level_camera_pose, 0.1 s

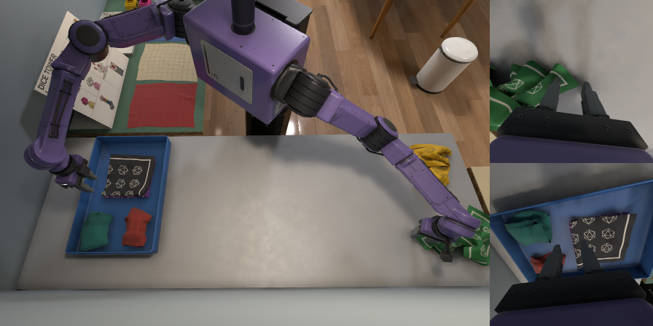R -541 829 307, 4 100 -5, 0 5 100, 37. L 619 958 148, 7 100 -3, -91 7 40, 41. Base. Camera 1757, -1 91 42, 100 1 0
R365707327504600495500505600037 L655740287507600497409507540041 B500500500

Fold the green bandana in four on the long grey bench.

L655741287507600497409507540041
